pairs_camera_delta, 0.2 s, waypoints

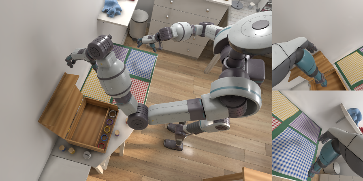R 88 -349 1533, -1 30 95, -94 -34 10, 119, tips 21 -14 152, 30 130 154, 6 130 155. L -273 -127 1001, -9 49 87, 95 29 -7, 119, tips 21 13 152, 30 -130 154, 6 -130 154. Base. Camera 1328, 9 -48 -87

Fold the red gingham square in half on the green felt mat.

R: position x=-50 y=+110 z=-35 rotation rx=-3.0 ry=-1.7 rz=-0.7 thumb thumb_x=+0 thumb_y=+0 thumb_z=+0 index index_x=+0 index_y=+0 index_z=+0 | L: position x=+0 y=+0 z=+0 | base forward=+0 left=+1 turn_left=+0.0
